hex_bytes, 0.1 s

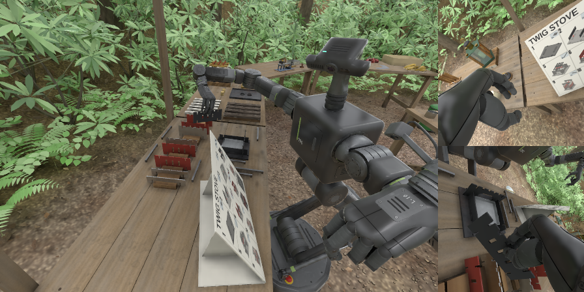R -45 476 1036, -10 97 -21, 63 -10 -77, 0, tips 17 42 123, 20 54 126, 4 51 125, -12 49 120, -28 49 109. L 226 321 183, 0 100 0, 98 0 18, 30, tips 15 -24 124, 24 -70 125, 6 -70 125, -10 -40 66, -22 -39 60. Base. Camera 644, 2 56 83, 100 -4 0

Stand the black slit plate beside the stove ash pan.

7F28A583A7A08256B8FFF7F17FE801800800800800800800800800800800800800800800800800800800AEC800800800800800800800800800800800800800800800800800800
